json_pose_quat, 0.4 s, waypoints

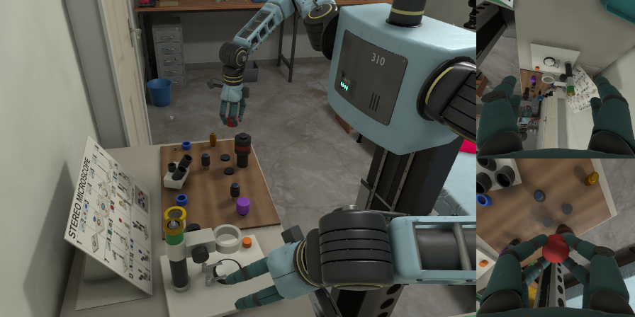R 260 -414 214, 0 0 -100, -68 -73 0, 23, tips 19 -19 131, 19 20 131, -19 16 130, -19 -16 130. L 443 273 347, 6 -54 -84, 99 12 0, 112, tips 19 66 131, 19 -66 131, -19 -66 131, -19 66 131. Base. Camera 623 567 811, -29 -75 -59, -93 36 1
{"right": {"position": [0.260, -0.414, 0.214], "rotation": [0.000, 0.930, -0.366, 0.003], "gripper": 0.023, "thumb": [0.019, -0.019, 0.131], "index": [0.019, 0.020, 0.131], "middle": [-0.019, 0.016, 0.130], "ring": [-0.019, -0.016, 0.130]}, "left": {"position": [0.443, 0.273, 0.347], "rotation": [0.211, 0.637, 0.716, -0.190], "gripper": 0.112, "thumb": [0.019, 0.066, 0.131], "index": [0.019, -0.066, 0.131], "middle": [-0.019, -0.066, 0.131], "ring": [-0.019, 0.066, 0.131]}, "base": [0.000, 0.000, 0.000]}

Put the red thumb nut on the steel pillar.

{"right": {"position": [0.340, -0.300, 0.241], "rotation": [0.000, 0.992, -0.124, -0.001], "gripper": 0.008, "thumb": [0.019, -0.001, 0.124], "index": [0.019, -0.007, 0.119], "middle": [-0.019, -0.006, 0.120], "ring": [-0.019, 0.006, 0.120]}, "left": {"position": [0.444, 0.273, 0.347], "rotation": [0.212, 0.637, 0.716, -0.191]}}
